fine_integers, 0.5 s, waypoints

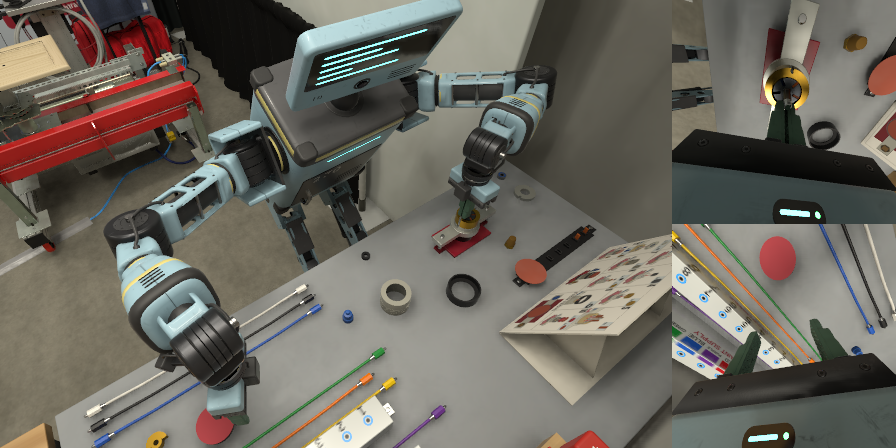R 536 -503 181, 0 0 -100, -90 44 0, 70. L 431 158 111, 0 0 -100, 100 -2 0, 2. Base. Camera 818 -472 884, -54 34 -77, 57 82 -4
53648,-50282,18144,-16610,26662,0,6975,43051,15843,11147,22366,22032,34,190,0,0,0

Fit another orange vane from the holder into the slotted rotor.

53614,-50294,18158,-16604,26659,8,6975,43047,15847,12119,22368,22031,30,1690,3,-6,3
